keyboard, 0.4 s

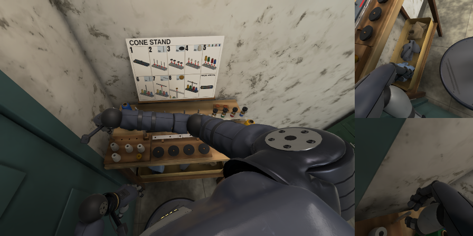R -338 542 347, -11 99 9, -80 -14 58, 18, tips 15 30 125, 24 64 126, 6 63 125, -10 40 66, -22 39 60. L -199 682 56, -14 96 -24, -58 -28 -77, 96, tips 15 12 123, 21 -106 124, 4 -106 125, -13 -107 122, -28 -104 102. Base. Head -33 52. Camera 660, 0 79 61, 100 0 0

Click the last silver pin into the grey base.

R> d1 f20 x1
